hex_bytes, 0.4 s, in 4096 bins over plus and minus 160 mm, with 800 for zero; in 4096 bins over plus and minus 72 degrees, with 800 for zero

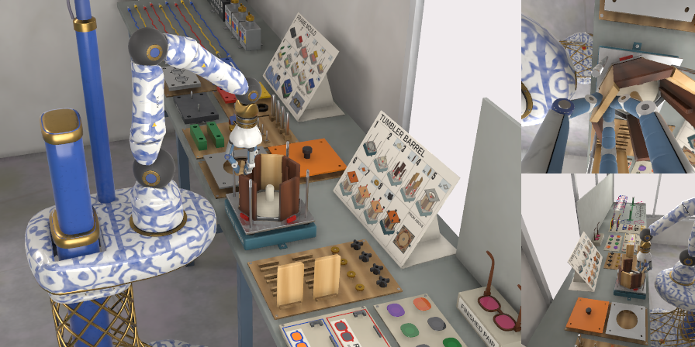R -45 1166 1891, -5 100 0, 99 5 -9, 7, tips 0 -17 147, 7 5 144, -7 5 145. Base. Camera 1349, 0 53 85, 100 0 0

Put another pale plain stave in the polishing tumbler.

7F980A838800800800FFF80072687F80E8898337F0898835800800800
